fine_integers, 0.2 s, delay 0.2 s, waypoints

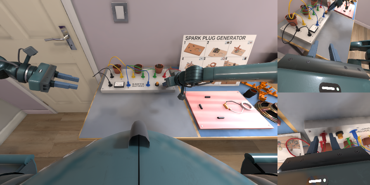R 522 -175 48, 60 19 -78, -28 96 2, 36. L 405 278 162, 24 -80 -55, -96 -28 -1, 36. Base. Head 0 49. Camera 107 0 438, 66 0 -75, 0 -100 0
52208,-17550,4832,-3347,24422,1502,3620,40497,27838,16189,18864,-14176,10299,3619,0,0,0,9,8496

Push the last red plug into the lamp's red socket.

52007,-17556,5419,-3320,24373,1437,3620,40456,27802,16203,18858,-14252,10224,3619,-1,5,0,8,8494
